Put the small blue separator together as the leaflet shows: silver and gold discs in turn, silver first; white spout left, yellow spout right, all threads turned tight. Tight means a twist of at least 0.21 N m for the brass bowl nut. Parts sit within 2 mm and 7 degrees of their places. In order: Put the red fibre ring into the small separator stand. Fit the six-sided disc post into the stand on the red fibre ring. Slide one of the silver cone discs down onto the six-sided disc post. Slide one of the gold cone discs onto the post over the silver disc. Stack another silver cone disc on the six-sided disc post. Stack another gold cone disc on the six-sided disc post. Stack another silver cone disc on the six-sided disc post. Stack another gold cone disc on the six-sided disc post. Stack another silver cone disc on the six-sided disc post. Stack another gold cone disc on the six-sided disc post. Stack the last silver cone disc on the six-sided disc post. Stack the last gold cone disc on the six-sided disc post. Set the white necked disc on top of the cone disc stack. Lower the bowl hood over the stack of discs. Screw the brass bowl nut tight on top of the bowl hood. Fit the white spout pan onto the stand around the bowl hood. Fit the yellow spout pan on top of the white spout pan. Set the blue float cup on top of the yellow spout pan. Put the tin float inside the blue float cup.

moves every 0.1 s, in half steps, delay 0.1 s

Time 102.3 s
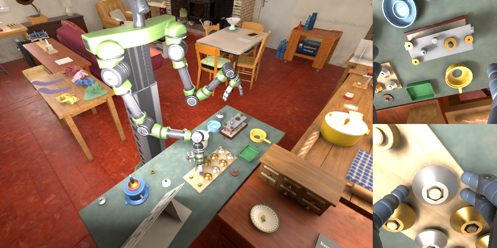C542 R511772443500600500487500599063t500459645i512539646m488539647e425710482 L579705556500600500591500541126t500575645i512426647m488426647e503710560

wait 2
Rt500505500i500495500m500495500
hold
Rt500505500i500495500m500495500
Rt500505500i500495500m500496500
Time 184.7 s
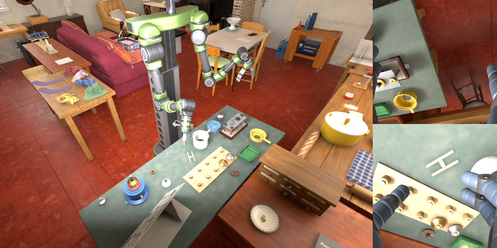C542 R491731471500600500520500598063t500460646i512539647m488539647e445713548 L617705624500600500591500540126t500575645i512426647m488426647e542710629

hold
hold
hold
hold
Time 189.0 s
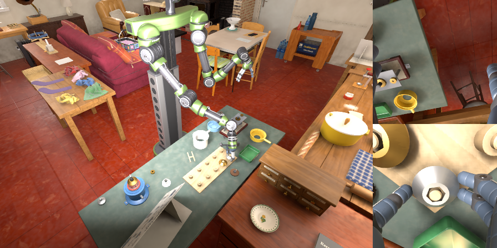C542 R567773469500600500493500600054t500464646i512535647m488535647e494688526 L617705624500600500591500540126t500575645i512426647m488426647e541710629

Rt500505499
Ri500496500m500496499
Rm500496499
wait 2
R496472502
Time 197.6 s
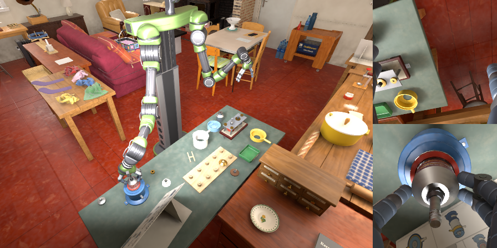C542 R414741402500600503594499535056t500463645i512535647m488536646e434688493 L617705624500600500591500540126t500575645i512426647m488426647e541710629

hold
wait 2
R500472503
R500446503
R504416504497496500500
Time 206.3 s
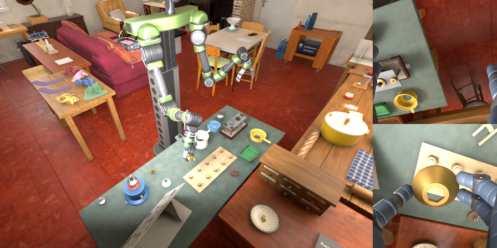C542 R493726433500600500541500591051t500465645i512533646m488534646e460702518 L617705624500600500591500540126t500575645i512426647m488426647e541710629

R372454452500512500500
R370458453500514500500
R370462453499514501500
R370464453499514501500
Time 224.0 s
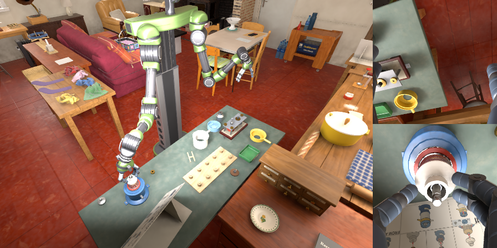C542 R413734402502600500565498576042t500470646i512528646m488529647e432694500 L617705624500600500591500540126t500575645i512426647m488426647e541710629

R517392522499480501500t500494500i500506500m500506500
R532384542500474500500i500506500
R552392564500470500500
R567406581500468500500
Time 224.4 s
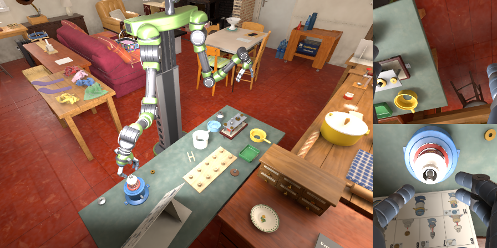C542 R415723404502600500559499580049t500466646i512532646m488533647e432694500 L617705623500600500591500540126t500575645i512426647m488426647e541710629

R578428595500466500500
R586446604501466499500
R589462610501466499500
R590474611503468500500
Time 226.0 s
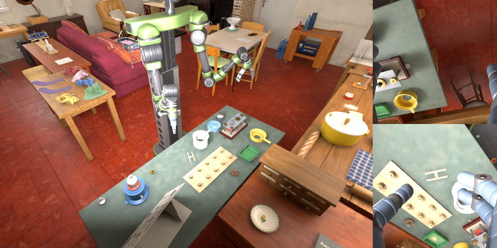C542 R475706474500600500486500599053t500464646i512535646m488535647e444713544 L617705624500600500591500540126t500575645i512426647m488426647e541710629

R590526611501464499500
R591528610501462499500
R591530610501462499500
R590532608501464499500
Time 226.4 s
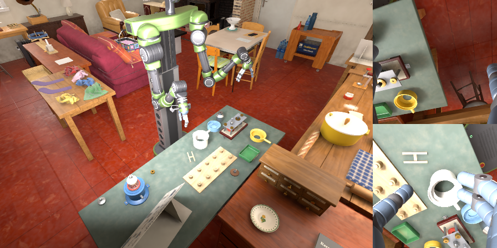C542 R490710493500600500465500594053t500464646i512535646m488535647e440714554 L617705624500600500591500540126t500575645i512426647m488426647e541710629

R590534608501464499500
R590534608501464499500
R590536608501464499500
R590536608501464499500
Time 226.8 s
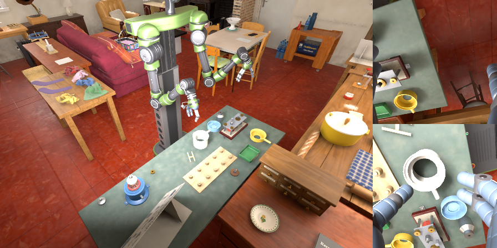C542 R505716511500600500446500584053t500464646i512535646m488535647e437714558 L617705624500600500591500540126t500575645i512426647m488426647e541710629

R590538608501466499500
R590538608501466499500
R590540608501466499500
R589542607501464499500
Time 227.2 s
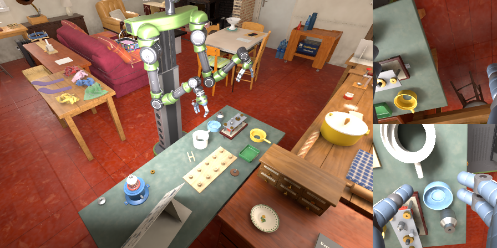C542 R520722529499600500430500572053t500464646i512535646m488535647e438714557 L617705624500600500591500540126t500575645i512426647m488426647e541710629

R589544607501464499500
R589544607501464499500
R590546606503466497500
R590546606503466497500
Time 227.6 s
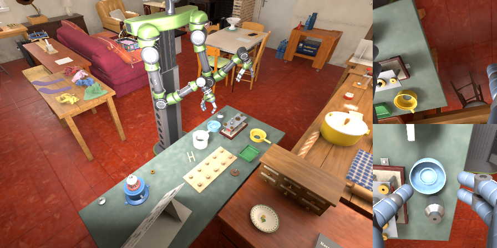C542 R535729546499600500417499556053t500464646i512535646m488535647e445713557 L617705624500600500591500540126t500575645i512426647m488426647e541710629

R588548604501466499500
R587550606500466497500
R586556604500466497500
R581560600501466499500
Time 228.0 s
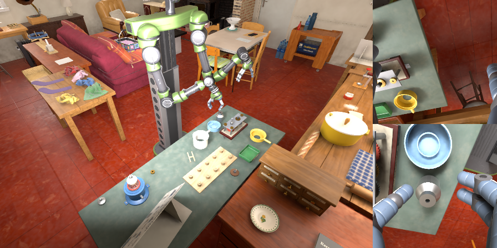C542 R548736562499600500409499541053t500464646i512535646m488535647e455712560 L617705624500600500591500540126t500575645i512426647m488426647e541710629

R562564577501470499500
R541562550501476499500
R519546524
hold
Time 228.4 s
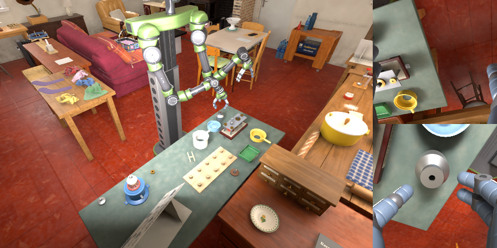C542 R562747578499600499402499522053t500464646i512535646m488535647e463710563 L617705624500600500591500540126t500575645i512426647m488426647e541710629

R500508503501498499500
hold
hold
hold
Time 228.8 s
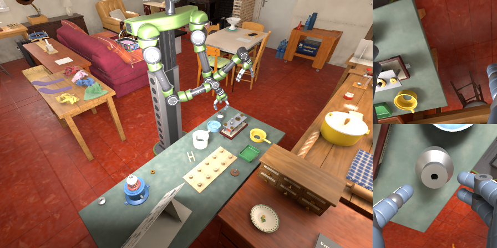C542 R563750579500600500402500519053t500464646i512535646m488535647e463710563 L617705624500600500591500540126t500575645i512426647m488426647e541710629

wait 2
R496500499
hold
R496500499
hold
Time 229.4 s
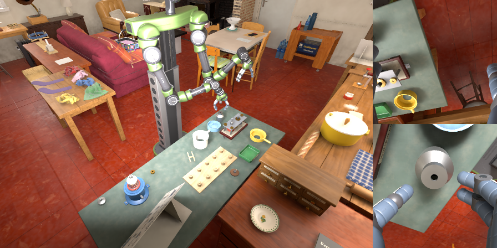C542 R563751579500600500402500519053t500464646i512535646m488535647e463710563 L617705624500600500591500540126t500575645i512426647m488426647e541710629

hold
R499524501
R500548500
R499562501
R500558500
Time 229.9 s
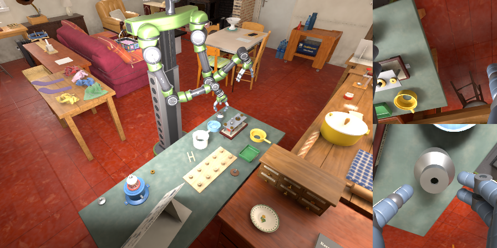C542 R563755579500600500402500519053t500464646i512535646m488535647e462710563 L617705624500600500591500540126t500575645i512426647m488426647e541710629

R499538501
R497520500
hold
hold
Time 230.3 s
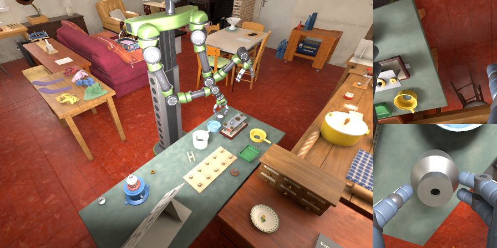C542 R563762579500600500402500519053t500464646i512535646m488535647e462710563 L617705624500600500591500540126t500575645i512426647m488426647e541710629

hold
Rt500504500i500496500m500496500
Rt500511500i500488500m500488500
Rt500504499i500498500m500497500
Rt500503500i500498500m500498500
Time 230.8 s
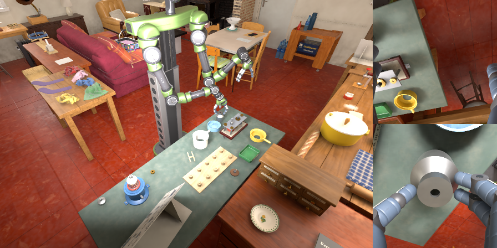C542 R563762579500600500402500519041t500471646i512529646m488528647e462710563 L617705624500600500591500540126t500575645i512426647m488426647e541710629

Rt500504500i500495500m500495500
Ri500495500m500495500
Rt500504500i500495500m500495500
Rt500502499i500500499m500499499
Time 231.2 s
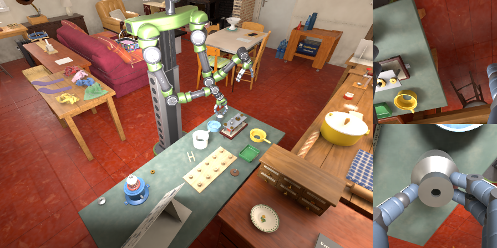C542 R563762579500600500402500519034t500474645i512526646m488526647e462710563 L617705624500600500591500540126t500575645i512426647m488426647e541710629

Rt500505498i500498499m500496499
Rt500507498i500497499
Ri500495499m500494498
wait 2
R494468489500504500500
R488438472500510500500m500495499
R479416444500518497500
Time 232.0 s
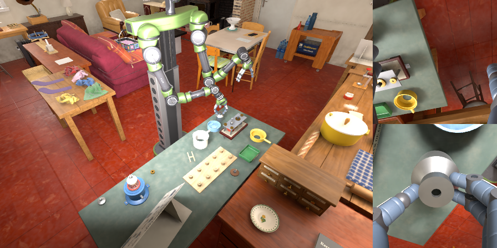C542 R563761578500600500402500519033t500475645i512525646m488525646e461711563 L617705624500600500591500540126t500575645i512426647m488426647e541710629

R469414417500524500500
R458420399500526500500
R455424391500528500500
R451430389499528501500
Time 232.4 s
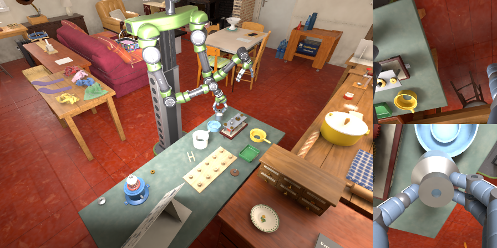C542 R558746564501600501405500532033t500475645i512525646m488525646e458711560 L617705624500600500591500540126t500575645i512426647m488426647e541710629

R448432389499528501500
R444434388499528501500
R441436388499528501500
R441438388500530500500
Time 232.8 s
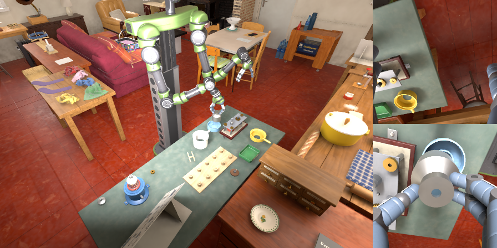C542 R550735546500600501412500547033t500475645i512525646m488525646e454712557 L617705624500600500591500540126t500575645i512426647m488426647e541710629

R438440388500530500500
R438442388499530501500
R435444388499530501500
R434444390499530501500
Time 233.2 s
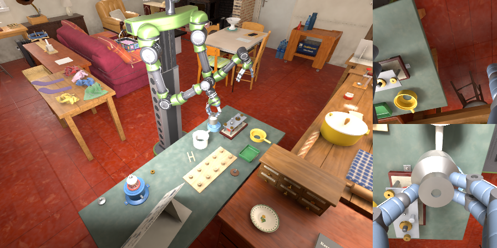C542 R540725527501600501422500562033t500475645i512525646m488525646e453712554 L617705624500600500591500540126t500575645i512426647m488426647e541710629

R431446390497530500500
R428446390497530500500
R427446391499530501500
R426448393499530501500
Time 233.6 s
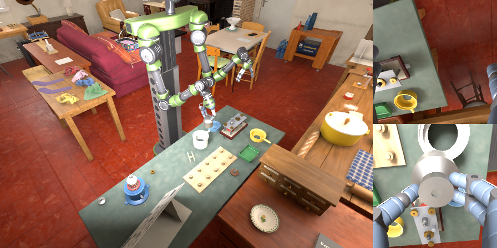C542 R528716508501600500434500575033t500475645i512525646m488525646e453712551 L617705624500600500591500540126t500575645i512426647m488426647e541710629

R424448394499532501500
R421450394499532501500
R420450396500532500500
R417452396500532500500
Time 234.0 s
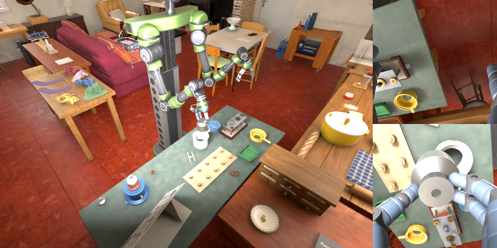C542 R518709492500600500446500584033t500475645i512525646m488525646e456711544 L617705624500600500591500540126t500575645i512426647m488426647e541710629

R416454397499532501500
R414454399499532501500
R413456400499532501500
R409458401499534501500
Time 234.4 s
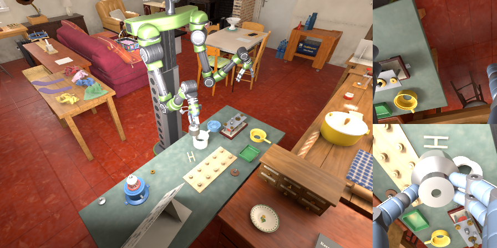C542 R504701475501600500463500593033t500475645i512525646m488525646e458709534 L617705624500600500591500540126t500575645i512426647m488426647e541710629

R407460403499534501500
R406460404499532501500
R405462406499530501500
R402462406497530500500
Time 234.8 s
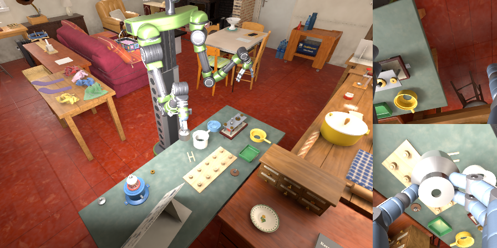C542 R489694458500600500482500598033t500475645i512525646m488525646e458705523 L617705624500600500591500540126t500575645i512426647m488426647e541710629

R400466407500528500500
R398468410500528500500
R396472412500528500500
R395474413499528501500
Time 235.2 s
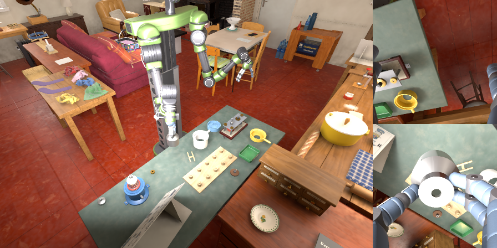C542 R473689442501600501498499600033t500475645i512525646m488525646e454700511 L617705624500600500591500540126t500575645i512426647m488426647e541710629

R394478414499528501500
R391482417499528501500
R388488420497528500500
R385494423497526500500
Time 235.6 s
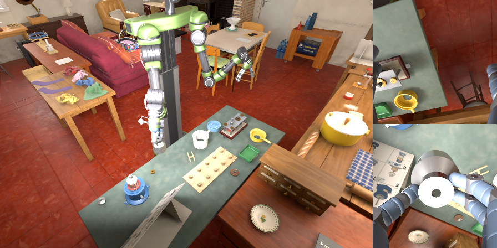C542 R453685425500600501517499599033t500475645i512525646m488525646e447694500 L617705624500600500591500540126t500575645i512426647m488426647e541710629

R384502425497522500500
R383512429499520501500
R384524433499520501500
R390544441499520501500
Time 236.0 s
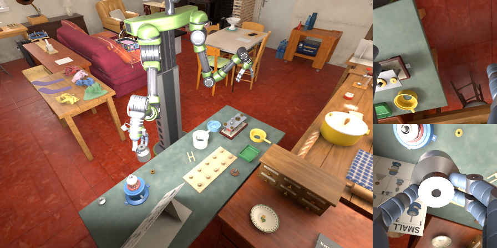C542 R433686412500600500530499595033t500475645i512525646m488525646e439689493 L617705624500600500591500540126t500575645i512426647m488426647e541710629

R399564450499520501500
R417590462499520501500
R439608474497520500500
R466618487497520500500
